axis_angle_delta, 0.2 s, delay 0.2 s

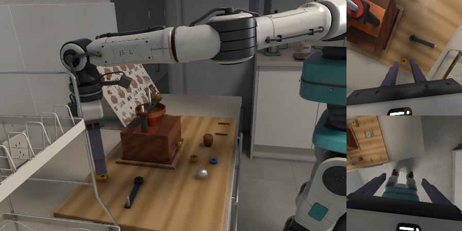R 305 7 347, 0 0 -100, 0 -100 0, 128. L 447 658 71, 0 0 -100, -81 59 0, 42. Base. Camera -36 998 415, 56 -74 -38, -81 -58 -5

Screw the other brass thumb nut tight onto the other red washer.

right position: 0.0 0.0 0.0
left position: 0.0 -0.1 -0.3; rotation: 0.32 0.13 -0.94 0.2
base: 0.0 0.0 0.0
